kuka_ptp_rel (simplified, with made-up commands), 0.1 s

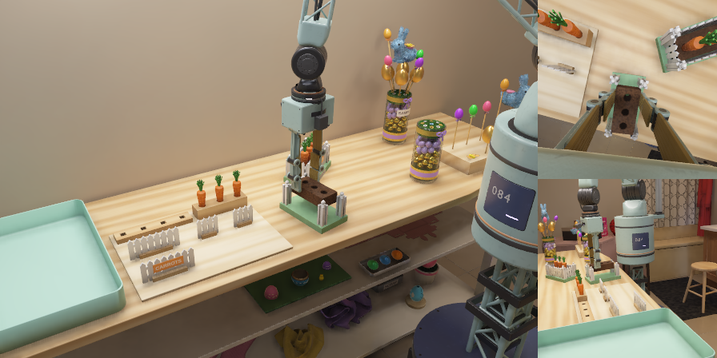R joints 40 45 127 0 8 40, 487 -385 862, 0 0 -100, -99 -17 0, 57. Torso joints 203. Base. Camera 1193 645 1543, -43 -76 -48, -87 50 0

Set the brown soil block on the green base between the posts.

PTP_REL {A1 -0.01, A2 1.15, A3 -0.18, A4 -0.01, A5 -0.98, A6 0.02}
GRIP(52.5)
